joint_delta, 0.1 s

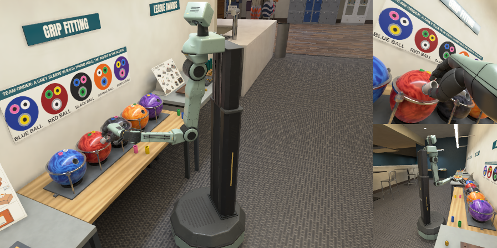R joints -4 2 103 -71 -62 82, 638 -158 217, 53 -48 -70, 26 -70 67, 22, tips 19 33 149, 31 72 150, 8 75 150, -13 51 67. Torso joints 660. Base. Camera 552 1426 1100, -24 -85 -48, -96 29 -4

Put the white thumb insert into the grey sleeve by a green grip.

R499500462445516565485t500509498i500495498m500496498r500500501 B500500500
